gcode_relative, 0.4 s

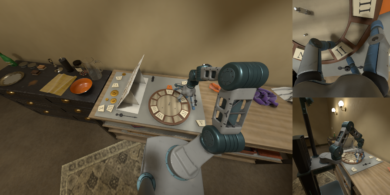R 527 -60 873, 0 0 -100, 61 -79 0, 55, tips 0 -37 157, 109 0 150, 0 37 157, -115 0 146. Base. Head 10 55. Camera 12 175 1557, 57 9 -82, 17 -99 0

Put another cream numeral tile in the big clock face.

G91 G1 X-48.8 Y-34.3 Z14.9 A0.0 B-0.2 C20.5 S58.9
M100 (index) 7.1 0.0 -6.1
M100 (ring) -3.9 0.0 -4.0
